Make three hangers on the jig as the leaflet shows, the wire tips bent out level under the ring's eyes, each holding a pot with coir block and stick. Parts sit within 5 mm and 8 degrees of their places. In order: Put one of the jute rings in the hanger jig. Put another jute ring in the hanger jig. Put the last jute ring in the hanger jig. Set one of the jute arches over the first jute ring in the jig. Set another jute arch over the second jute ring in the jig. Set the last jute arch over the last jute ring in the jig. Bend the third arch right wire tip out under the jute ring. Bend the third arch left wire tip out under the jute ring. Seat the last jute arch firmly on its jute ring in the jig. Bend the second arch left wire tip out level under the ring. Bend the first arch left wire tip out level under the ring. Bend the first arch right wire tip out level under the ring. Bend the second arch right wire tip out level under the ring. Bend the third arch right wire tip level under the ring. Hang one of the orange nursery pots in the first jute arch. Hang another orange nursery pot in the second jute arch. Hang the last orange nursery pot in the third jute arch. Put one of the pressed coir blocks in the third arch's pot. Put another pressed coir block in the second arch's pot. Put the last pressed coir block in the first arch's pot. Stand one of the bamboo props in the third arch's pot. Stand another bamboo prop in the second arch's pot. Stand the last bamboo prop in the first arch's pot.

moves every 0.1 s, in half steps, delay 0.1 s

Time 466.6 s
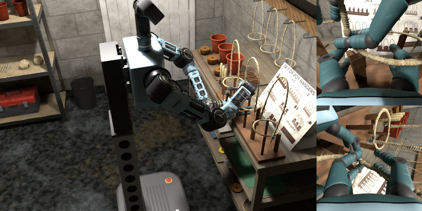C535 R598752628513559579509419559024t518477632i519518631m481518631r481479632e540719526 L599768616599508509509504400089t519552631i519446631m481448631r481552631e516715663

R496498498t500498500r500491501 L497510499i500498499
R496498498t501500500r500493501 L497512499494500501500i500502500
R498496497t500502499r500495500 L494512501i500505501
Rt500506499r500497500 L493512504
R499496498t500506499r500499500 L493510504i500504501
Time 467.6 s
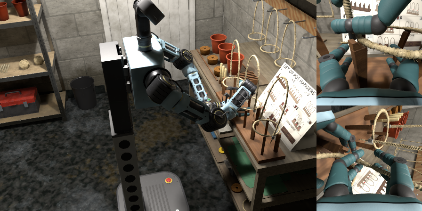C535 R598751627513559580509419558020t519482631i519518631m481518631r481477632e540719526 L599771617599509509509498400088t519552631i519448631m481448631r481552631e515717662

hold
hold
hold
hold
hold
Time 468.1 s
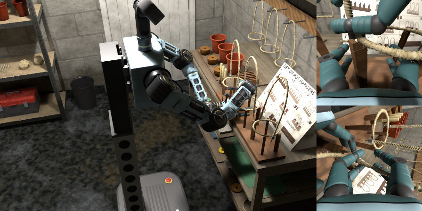C535 R598751627513559580509419558020t519482631i519518631m481518631r481481631e540719526 L599771617599509509509498400088t519552631i519448631m481448631r481552631e515717662

hold
hold
hold
hold
hold
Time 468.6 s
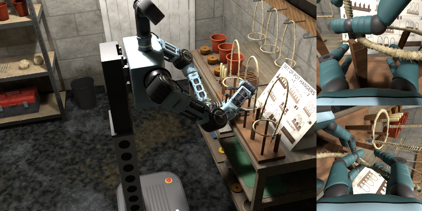C535 R598751627513559580509419558020t519482631i519518631m481518631r481481631e540719526 L599771617599509509509498400088t519552631i519448631m481448631r481552631e515717662

R499494498500504500500 L480500498
R499492498500506500500 L460502496e496500509
R498490497500510500500 L443504494
R499492494500512500500e501498486 L437504495
R498492492500514500500 L432506496
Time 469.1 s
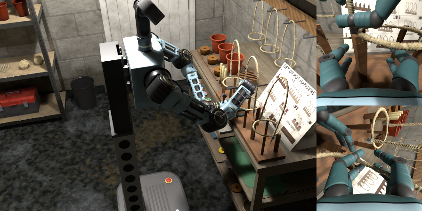C535 R598750627515559579511419558020t519482631i519518631m481518631r481481631e540719525 L594772616599509509509498400088t519552631i519448631m481448631r481552631e515717664

R497494490500516500500 L434504495t500493500i500506500m500505500r500494500
R497496488499516498500 L442504500503500501500t500487500i500512500m500511500r500488500
R496496486499516498500 L450504506504500500500t500488500i500512500m500511500r500488500
R493494483502516499500 L459504513507498500500t500488500i500512500m500511500r500489500
R489494474502516499500 L464504517509498499500t500495500i500505500m500511500r500490500
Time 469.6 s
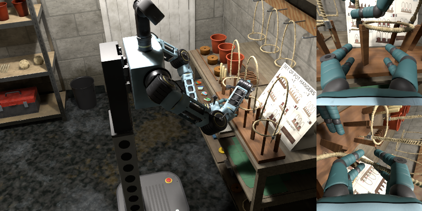C535 R598749625524559577517419557020t519482631i519518631m481518631r481481631e539720521 L582773616599509509509499400068t519541631i519457631m481456631r481543631e512718667

R481490456500512500500 L467504519512498500500t500495500i500505500m500505500r500495500
R471484436500508500500 L467504519512500500500i500505500m500505500r500496500
R464470419500496500500 L468504521512500500500t500494499i500510499m500508499r500492499
R461460409500484500500 L470502520510500501500t500499500i500503500m500502500r500498500
R459454406500474500500 L478502513507498500500
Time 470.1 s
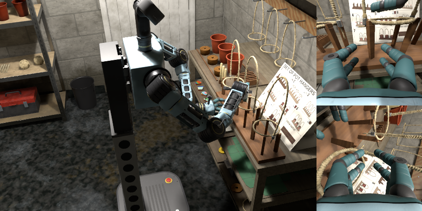C535 R594746616530559575521419555020t519482631i519518631m481518631r481481631e536722510 L575774620599509510510507401049t519532631i519467631m481467631r481533631e510719670

R462452411500470500500
R467458424500472500500 L495500503m500499500
R473466439501476502500
R482478462501484502500
hold
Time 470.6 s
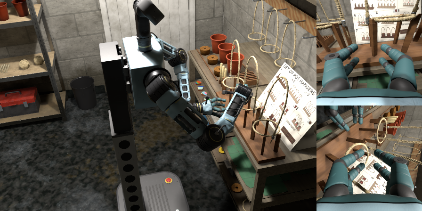C535 R587738599517559579511419558020t519482631i519518631m481518631r481481631e533716494 L572774622599509511510510401049t519533631i519467631m481467631r481533631e509719672

hold
hold
hold
hold
B500493500
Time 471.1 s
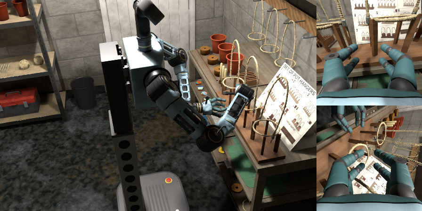C535 R586737596513559580510419558020t519482631i519518631m481518631r481481631e532715492 L572774622599509511511510401049t519533631i519467631m481467631r481533631e509719672

B500481500
B500468500
B500457499
B500449499
B500444499
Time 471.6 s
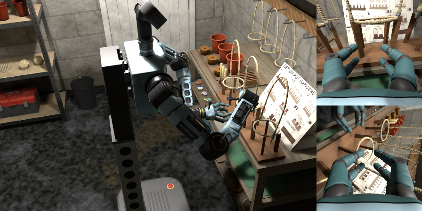C535 R589737581513559580510419558020t519482631i519518631m481518631r481481631e534715479 L575774607599509511510510401049t519533631i519467631m481467631r481533631e511719659

B500442500
B499443500
B499448499
B500456499
B500466500
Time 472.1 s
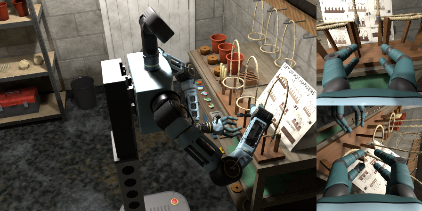C535 R595737550513558580510419558020t519482631i519518631m481518631r481481631e540715449 L581774576599509511510510401049t519533631i519467631m481467631r481533631e517719629

B500478500
B500490500
hold
hold
hold
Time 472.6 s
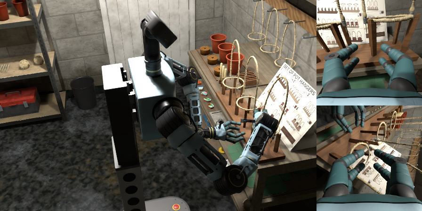C535 R596737543513559580510419558020t519482631i519518631m481518631r481481631e542715439 L582774569599509511510510401049t519533631i519467631m481467631r481533631e519719619

hold
hold
hold
hold
hold
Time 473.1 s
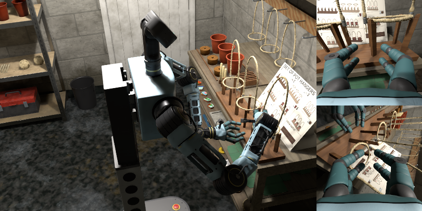C535 R596737543514559580510419558020t519482631i519518631m481518631r481481631e542715439 L582774568599509511510510401049t519533631i519467631m481467631r481533631e519719618

R505508520500506500500
R513518541500512500500
R522530566500520500500
R530538582500524500500
R532540590499528498500
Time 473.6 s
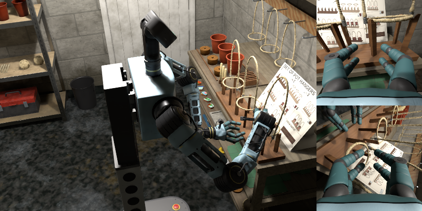C535 R599740550519559579514419557020t519482631i519518631m481518631r481481631e543717443 L582774568599509511510510401049t519533631i519467631m481467631r481533631e519719618

R533542592499528498500 L500498500
R529534585499520498500 L515494498496504500500
R528524574 L530490496493506500500
R522516561499502498500 L543486493490508499500
R519510552500496500500 L549484492488510500500
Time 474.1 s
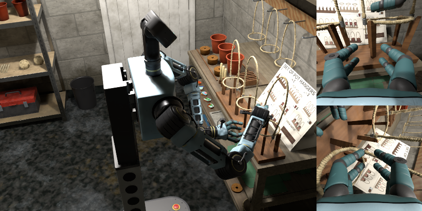C535 R606748567529559575522419555020t519482631i519518631m481518631r481481631e547721460 L585774568599509509508507401049t519533631i519467631m481467631r481533631e519718619

R512506537502492499500 L549486492488510500500
R508504525502490499500 L548486490490510499500
R503504517500488500500 L541490490
R503502512500488500500 L535494489
R501502509500488500500 L530498487498502501500
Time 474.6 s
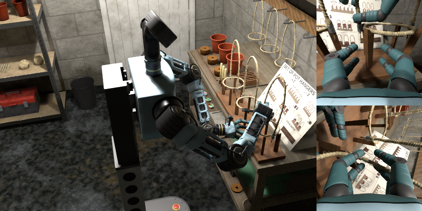C535 R609749574524559577518419556020t519482631i519518631m481518631r481481631e550719470 L596771566600509502502501400049t519533631i519467631m481467631r481533631e522715618

R499502505500490500500 L528500488
R498502504500492500500 L524500486
R497500502500492500500 L521500488
R495500503499492498500 L521500488
R495500503499492498500 L521500488
